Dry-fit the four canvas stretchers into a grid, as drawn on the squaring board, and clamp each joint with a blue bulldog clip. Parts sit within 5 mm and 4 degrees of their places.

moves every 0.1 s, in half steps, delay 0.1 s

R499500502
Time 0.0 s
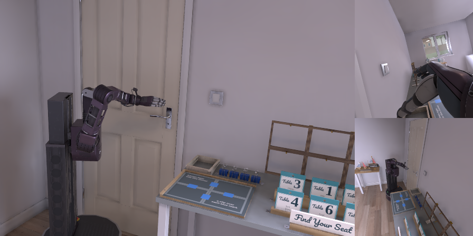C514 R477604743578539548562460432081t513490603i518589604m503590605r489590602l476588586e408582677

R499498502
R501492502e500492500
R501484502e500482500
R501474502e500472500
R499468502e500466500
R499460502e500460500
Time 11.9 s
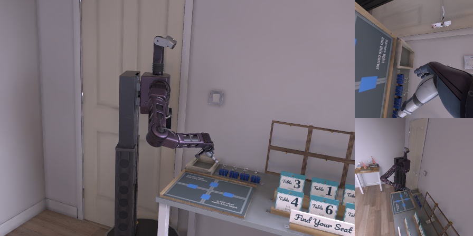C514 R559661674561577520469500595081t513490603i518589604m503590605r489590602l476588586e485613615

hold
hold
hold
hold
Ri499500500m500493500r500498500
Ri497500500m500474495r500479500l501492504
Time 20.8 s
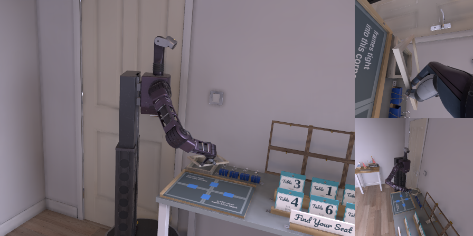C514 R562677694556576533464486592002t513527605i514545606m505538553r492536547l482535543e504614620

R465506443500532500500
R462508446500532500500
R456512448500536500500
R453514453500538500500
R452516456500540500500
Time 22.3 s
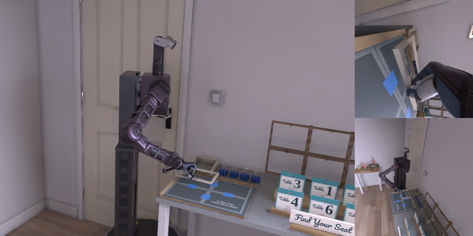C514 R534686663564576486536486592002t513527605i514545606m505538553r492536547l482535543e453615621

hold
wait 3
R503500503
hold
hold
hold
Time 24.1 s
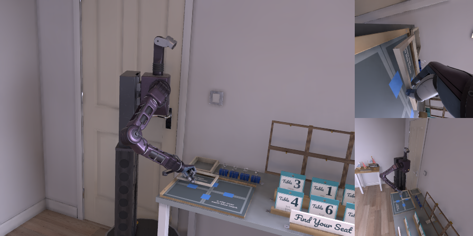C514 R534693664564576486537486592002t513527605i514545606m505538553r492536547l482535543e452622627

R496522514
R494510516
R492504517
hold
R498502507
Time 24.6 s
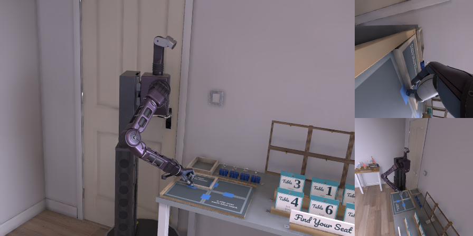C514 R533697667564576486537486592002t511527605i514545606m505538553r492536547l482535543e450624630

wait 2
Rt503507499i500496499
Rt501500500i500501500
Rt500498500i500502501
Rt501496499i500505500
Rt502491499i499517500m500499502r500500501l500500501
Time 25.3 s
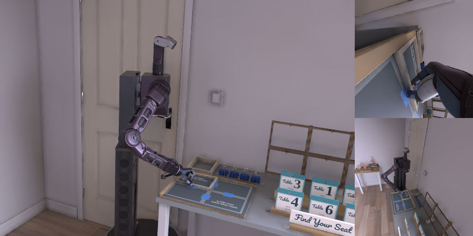C514 R533697667564576486537486592005t510524605i514546606m505538553r492536547l482535543e450624630

Rt503487499i499516499m500500505r500497503l500500503
Rt504487500i499510499r500498505l500499503
Rt504489500m500500505r500499503l501498504
Rt505492501i499500500m500500504r500500502l500499503
Rm500499504r500500502
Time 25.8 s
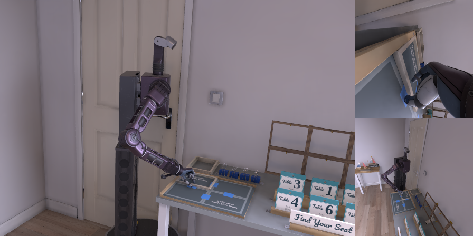C514 R533697667564576486537486592023t510513603i513561605m505537560r492534552l482533548e451624630

Rt506495501m500500502l500500501
Rr500500502l500500501
Rt507496501m500500501r500500502l501499502
Rr500500502
Rt507496501
Rt508496501
hold
Rt508497501
hold
Rt509497501
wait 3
Rt509497500
Rt510497500
hold
R502494501t510497500
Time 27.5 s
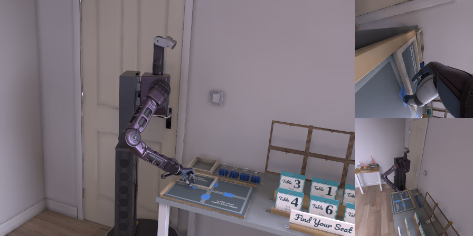C514 R533696667564576485537487592022t511514605i513561605m505536562r492533555l482533550e451624630

R502474501
R513452511502496499500
R532436524502488499500t499502500
R546440537502478499500t493507500
R550462538501468502500t493507500
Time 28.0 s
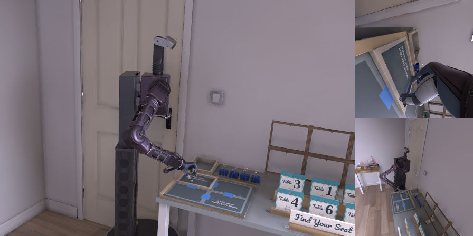C514 R539685672565576493527486595021t516515605i513561605m505536562r492533555l482533550e462615619

R552478537500460500500t495505500
R552486535500456500500
R552486537500456500500
R550486538500458500500
R549488540500458500500
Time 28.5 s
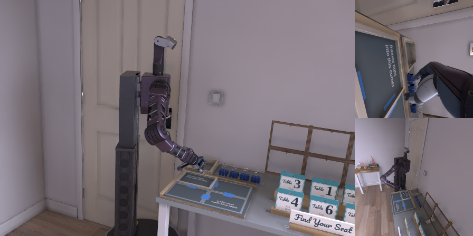C514 R550681680564576513496486599017t513518605i513561605m505536562r492533555l482533550e488610614

R548490543501458502500
R548490551500458500500e572514525
R549492563500458500500e571524536
R545494570500458500500
R538498566500460500500
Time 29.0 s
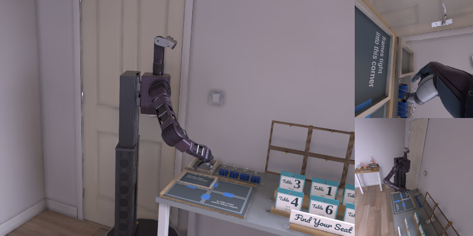C514 R561680694555576535461486591017t513519605i513561605m505536562r492533555l482533550e506614621

R528500561500458500500
R520502555500458500500
R515504552500458500500
R512506549498460501500
R510508549498460501500
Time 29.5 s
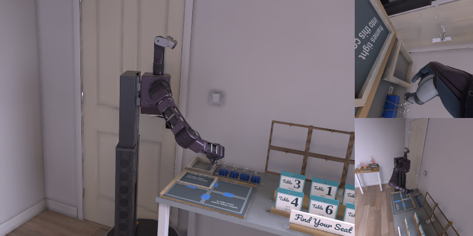C514 R566680708539576552432486572017t513519605i513561605m505536562r492533555l482533550e521619633

R509508552500458500500
R509508552500460500500
R506508550500462500500
R504508544500466500500
R504506543500474500500
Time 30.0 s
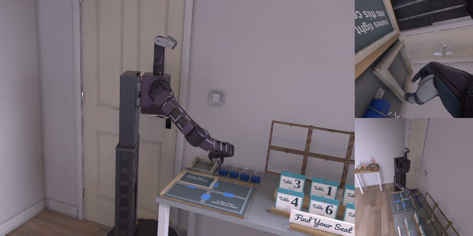C514 R568683720519576563412486545017t513519605i513561605m505536562r492533555l482533550e533622650

R503504530498486499500
R499502517498494499500
hold
hold
hold
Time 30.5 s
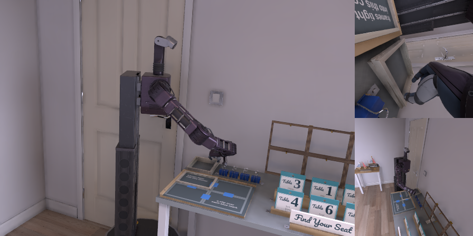C514 R568683724516576563409486539017t513519605i513561605m505536562r492533555l482533550e536622655

hold
hold
R498500501
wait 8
R498512509500496500500
R501526516500492500500
R502540522500490500500
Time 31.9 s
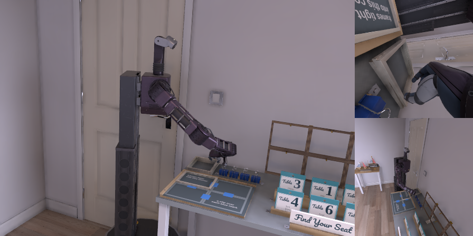C514 R568687725513576564408486536017t513519605i513561605m505536562r492533555l482533550e536623659

R504544522500490500500
R503542518e511508561
R501532512e509504545
R502518506
hold
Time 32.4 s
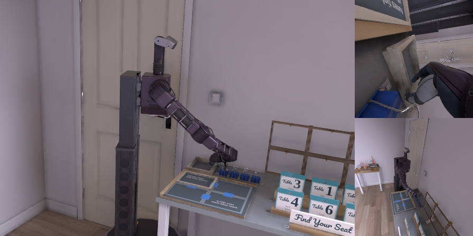C514 R569695728511576564407486533017t513519605i513561605m505536562r492533555l482533550e538625671

hold
R498500501
hold
Rt500506500i500495500
hold
Rt500506500i500494500
Rt500506500i500494500
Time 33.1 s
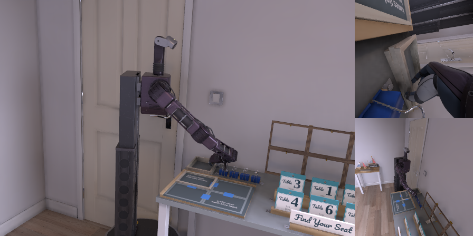C514 R569695728511576564407486533009t513524605i513556606m505536562r492533555l482533550e538625671

Rt500505500i501494500
Rt500506500i501494500
Rt500506500i501494500
Rt500506500i500494500
Rt500505498i500495498l500500499
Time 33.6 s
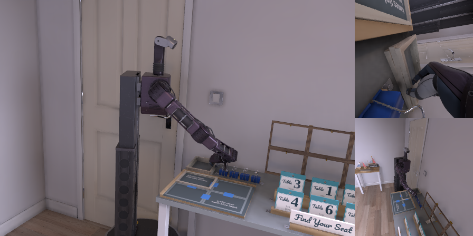C514 R569695728511576564407486533001t512529606i513550606m505536562r492533555l482533550e538625671

Rt501509496i501490496m500500498r500500498l500500498
Rt502510496m500500497
Rt502512496i502489496r500500497l501500498
Rm500500497l501500498
Rr500500498
Rm500500497r500500498l500500498
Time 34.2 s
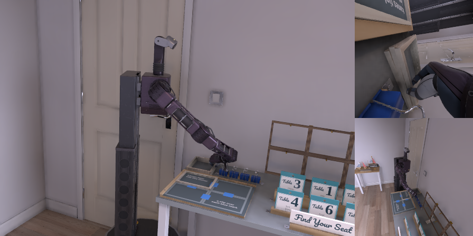C514 R569695728511576564407486533000t513530605i513548606m505537558r492533552l483533547e538625671

R499496502
R499478502m500500497r500500498l500500498
R500458500
R504432486500502500500m500500498r500501498l500501498
R508420471500506500500
R512434449500518500500m500501498
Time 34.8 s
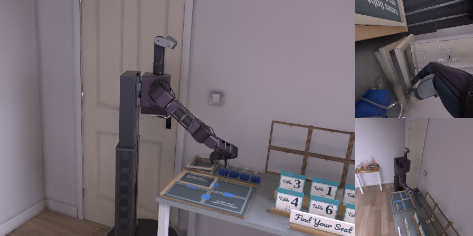C514 R569685726512576564407486534000t512530605i514549606m505537555r492534549l482533544e539620660

R513462438500532500500
R514482433502540501500r499501499l500501499
R513490438502542501500
R514494442500542500500
R514494442500542500500
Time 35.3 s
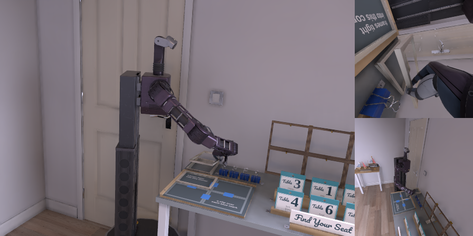C514 R574678711529576558420486559000t512530605i514549606m505538553r491535548l482535543e530617641

R514494442500540500500
R513494442500540500500r500501499
R513494442500542500500
R511498443500542500500
R510500435500542500500
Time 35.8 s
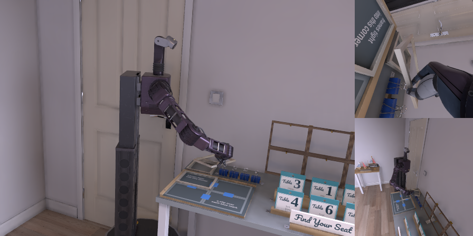C514 R578677696548576544446486583000t512530605i514549606m505538553r491536547l482535543e520614629

R510502426499540498500
R510506418500540500500
R509510414500540500500
R506512419500540500500
R504512428499540498500
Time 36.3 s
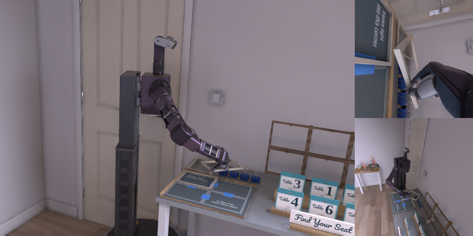C514 R581678676560576525477486596000t512530605i514549606m505538553r491536547l482535543e509612621

R500514435499542498500
R499516438500542500500
R499518438500542500500
R499520438500540500500
R499520438500540500500
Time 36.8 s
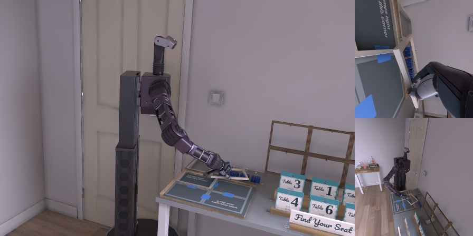C514 R581682658565576503512486598000t512530605i514549606m505538553r491536547l482535543e500613618

R498518442500538500500t503511497
R498514451498530499500
R499512459498518499500
R499508475500508500500
R500504492500504500500
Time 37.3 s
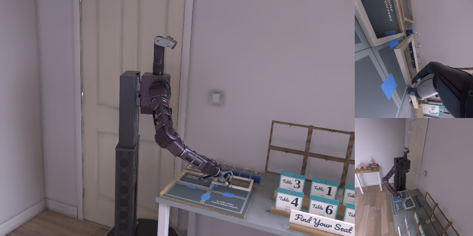C514 R581686644564576487536486592000t512530605i514549606m505538553r491536547l482535543e494615618

hold
hold
hold
hold
hold
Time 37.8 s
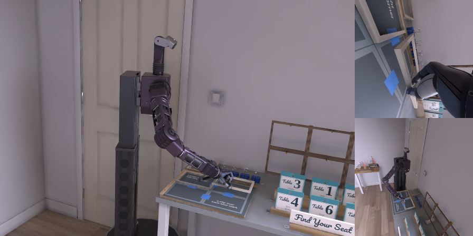C514 R581687644564576486537486592000t512530605i514549606m505538553r491536547l482535543e494616618

hold
hold
hold
hold
R499514504
R499532504500502500500
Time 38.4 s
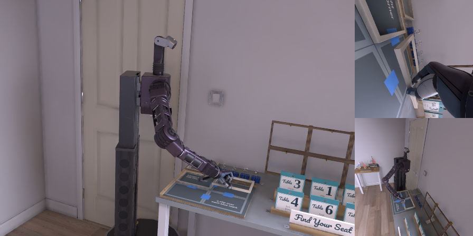C514 R581687644564576486537486592000t512530605i514549606m505538553r491536547l482535543e494616618

R498546507
R498546507500504500500
R495534510
R493520512
R494508516
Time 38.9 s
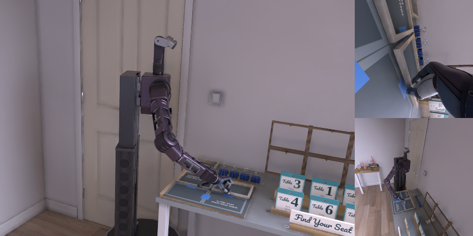C514 R580696645563576485538486591000t513530605i514548606m505538553r491536547l482535543e494624624

R495504518t504512497i501490497
R496504514
hold
hold
Rt505509497i501492497
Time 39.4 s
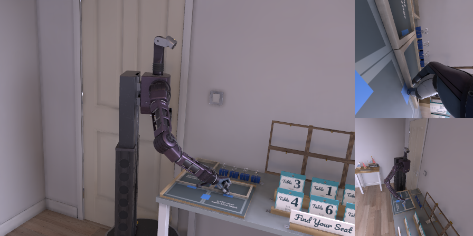C514 R579697647564576485539486591001t510530605i513548606m505538553r491536547l482535543e493624624

Rt502503499i501497499
Rt500499500i500501500
Rt500497500i499503500
Rt501495500i499505500
Rt503487499i499512499m500498503r500500503l500500502
Rt505486499i500510500m500498504r500499503l500499503
Rt506487499i500506500m500499506r500498506l500498505
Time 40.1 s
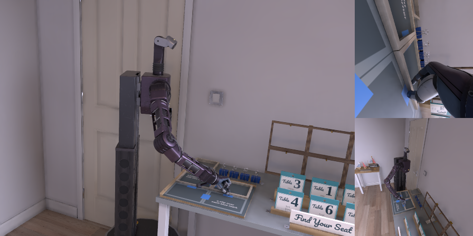C514 R579697648564576485538486591013t509522604i512559605m505536555r492535549l482534544e493624624

Rt506490500m500500505r500500504l500499503
Rt507492501m500501505r500500503l500500503
Rt507494501m500500502r500500502
Rm500500502
R498500499t507495502m500500501r500500501l501500501
R498482501t508496502r500500501
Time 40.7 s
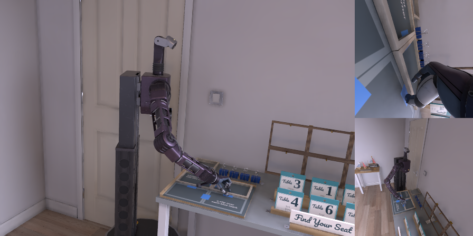C514 R580697648564576485538486591019t510517603i513560606m505536562r492534554l482533549e493624624

R499460504500498500500
R501440525500490500500t503500501l500500501
R503432545501482502500t497504500
R502448558501470502500t495505500
R502470558501462502500
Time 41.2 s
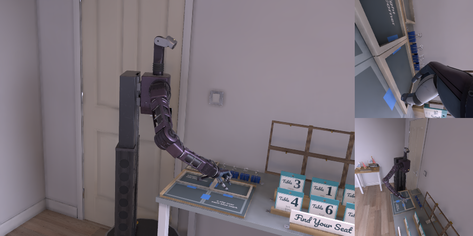C514 R580685654564576490531486594020t516515605i513560606m505536562r492534555l482533550e497613617

R502482558501458504500
R501486556501456504500
R501486556501456504500
R500488556501458504500
R500490558501458502500
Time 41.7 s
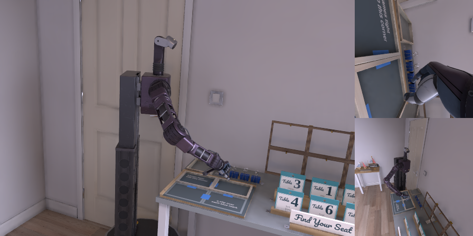C514 R580681668562578513496486599017t513518605i513560606m505536562r492534555l482533550e507610619

R497492561499458502500
R494492573499456502500
R492494581499458504500
R489498584499458504500
R488502581499458502500
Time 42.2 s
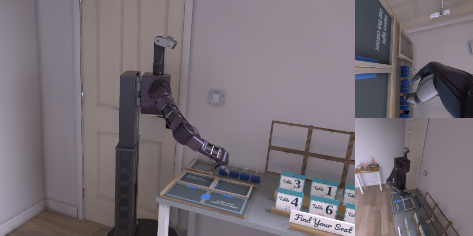C514 R578680688549579535458486590017t513518605i513560606m505536562r492534555l482533550e519612627

R484504575499458502500
R484508569499458502500
R483508565499458502500
R481512564499458502500
R481512566498458501500
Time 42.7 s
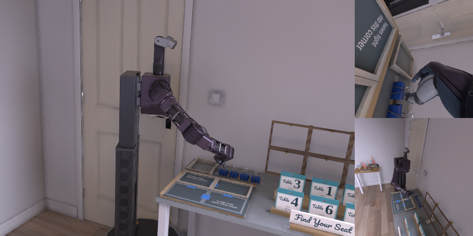C514 R574682705532580550429486569017t513518605i513560606m505536562r492534555l482533550e530615639

R479514564496458501500
R481512564496460501500
R480512560497462503500
R483510555498470501500
R484508546498480501500
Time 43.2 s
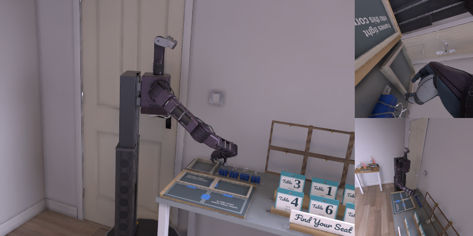C514 R569685719515582556412486545017t513518605i513560606m505536562r492534555l482533550e539618655

R489506528500490500500
hold
R499500502
R499498502
hold
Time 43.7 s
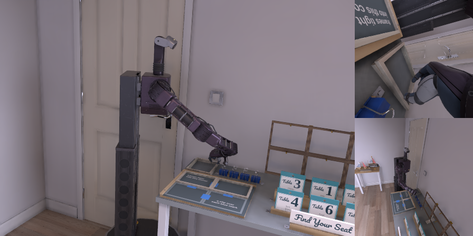C514 R568686723511582556409486539017t513518605i513560606m505536562r492534555l482533550e540619659

hold
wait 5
R500514508
R502528514498498501500
R504540520498496499500
R506542519
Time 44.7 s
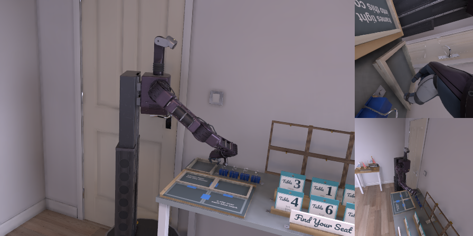C514 R568689725510582556409485538017t513518605i513560606m505536562r492534555l482533550e540621665

R502540516
R501532510500500500500
R500518506
hold
hold
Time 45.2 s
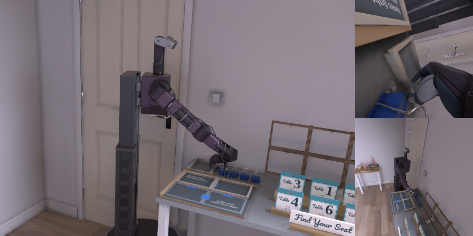C514 R569697728510582556408486537017t513518605i513560606m505536562r492534555l482533550e540624674

hold
R500500500t500506500i500494500
hold
Rt500506500i500494500
Rt500506500i501494500
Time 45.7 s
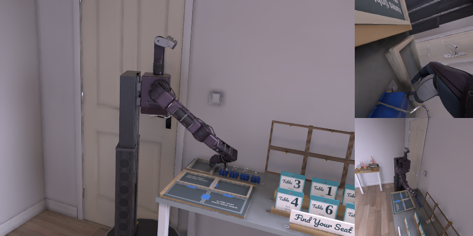C514 R569697728510582556408486537008t513524605i513554606m505536562r492534555l482533550e540624674

Rt500506500i501494500
Rt500506500i501493500
Rt499506500i500494500
Rt500503499i500497499
Rt501507497i501493497m500500499l500500499
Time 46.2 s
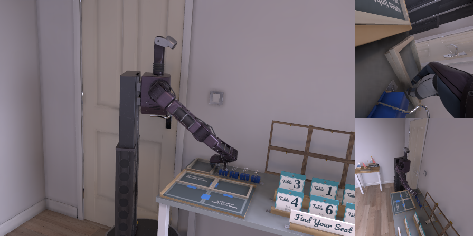C514 R569697728510582556408486537001t512529606i513549607m505536562r492534555l482533550e540624674

Rt502511496i502489496m500500497r500500497l500500498
Rl501500498
Rm500500497l501500498
Rm500500497r500500498l501500498
Rr500500498
hold
R499496502m500500497r500500498l500500498
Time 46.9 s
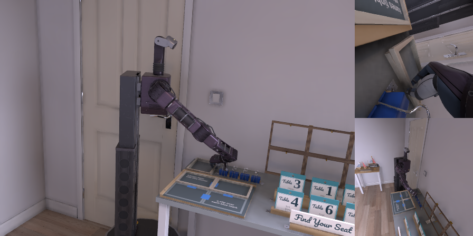C514 R569697728510582556408486537000t513530605i514548606m506536557r492534551l483533546e540624674

R499478502
R498456501
R498426492m500501498r500501498l500501498
R494410481500502500500
R488424451500512500500
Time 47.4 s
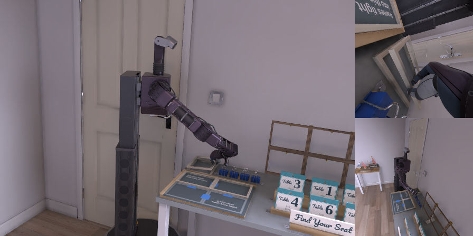C514 R569685726511582556408487538000t512530605i514548606m506537553r492535548l482534544e541618661

R480452424500526500500
R477476411502536501500r499501499l500501499
R476486415502540501500
R477492421500542500500
R478492425500542500500
